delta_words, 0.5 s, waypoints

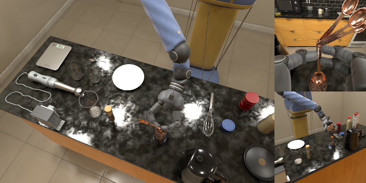R 62 809 292, -40 40 -83, -90 1 44, 4, tips 0 -16 159, 15 11 160, -15 10 161. Camera 1032, -3 86 51, 100 4 0

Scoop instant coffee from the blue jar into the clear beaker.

R right 4 down 52 away 7 tipnear 6 ccw 1 tipleft 2 close 4t500503499i500495497m500498499
